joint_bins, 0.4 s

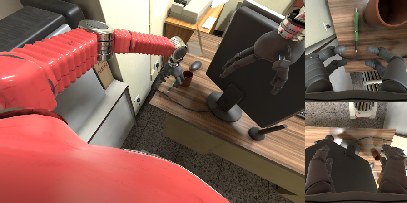R joints 91 36 -82 108 93 -98 -18, 453 -128 366, 0 0 -100, 0 100 0, 126, tips 18 -74 147, 18 74 147, -18 74 147, -18 -74 147. L joints 70 21 -97 64 -102 69 -52, 572 142 69, 0 0 -100, -15 -99 0, 43, tips 18 30 131, 18 -30 131, -18 -30 131, -18 30 130. Torso joints 581. Camera 76 28 690, 46 21 -86, 42 -91 0

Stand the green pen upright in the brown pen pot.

128 128 128 128 128 128 128 255 128 128 128 128 128 128 128 128 128 128 128 128 116 118 125 106 124 116 120 65 128 123 128 128 133 128 128 133 128 128 123 128 128
